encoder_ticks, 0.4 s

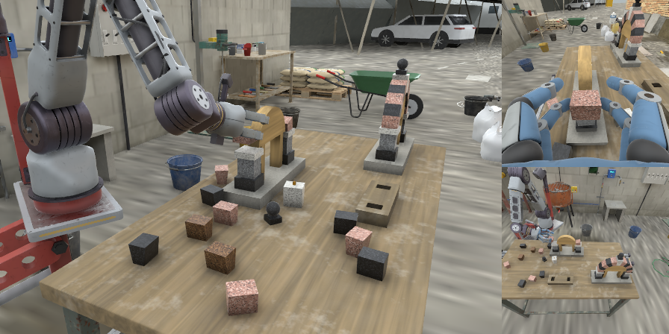R joints 69 21 126 72 78 -56, 661 -282 190, 81 46 -35, 49 -87 -1, 64, tips 18 -40 146, 18 40 146, -18 28 146, -18 -28 146. Torso joints 346. Base. Camera 174 -1028 423, 52 78 -35, 83 -56 0
2831,2281,3482,2862,2931,1414,64,18,-40,146,18,40,146,-18,28,146,-18,-28,146,346,0,0,2048

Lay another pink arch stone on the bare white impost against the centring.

2819,2289,3488,2875,2925,1407,64,18,-41,147,18,40,146,-18,11,141,-18,-11,141,346,0,0,2048
